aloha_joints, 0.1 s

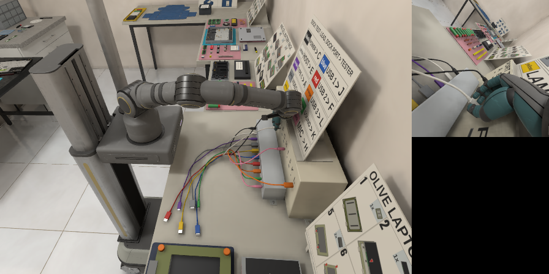R joints 32 64 52 65 -8 63 -92, 572 63 137, 6 2 -100, -2 100 2, 13, tips 18 27 104, 21 53 105, 7 52 105. Torso joints 585. Base. Camera 390 -709 776, -10 74 -67, 100 8 -5
[0.567, 1.118, 0.906, 1.141, -0.135, 1.102, -1.606, 0.16, 0.018, 0.027, 0.104, 0.021, 0.053, 0.105, 0.007, 0.052, 0.105, 0.585, 0.000, 0.000, 0.000]

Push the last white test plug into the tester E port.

[0.569, 1.114, 0.907, 1.146, -0.134, 1.101, -1.604, 0.22, 0.018, 0.025, 0.104, 0.021, 0.055, 0.105, 0.007, 0.055, 0.105, 0.585, 0.000, 0.000, 0.000]
